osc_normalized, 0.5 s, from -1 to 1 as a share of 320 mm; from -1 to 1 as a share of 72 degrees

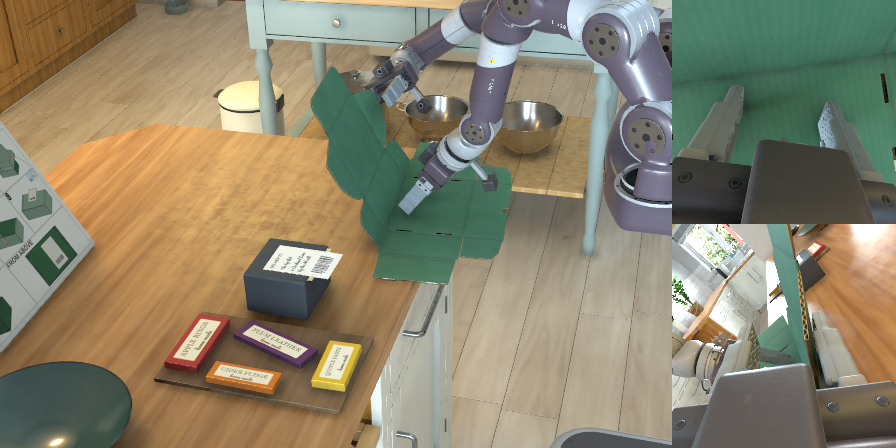R 612 -101 156, 5 100 -5, 85 -7 -51, 50. L 501 14 21, 57 -13 -81, -22 -97 0, 71. Base. Camera 65 1664 983, 30 -81 -51, -95 -32 -5

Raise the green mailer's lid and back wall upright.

[-0.125, 0.050, 0.082, -0.257, -0.258, 0.167, 0.47, 0.000, 0.000, 0.000, 0.000, 0.000, 0.000, -0.50, 0.000, 0.000, 0.000]
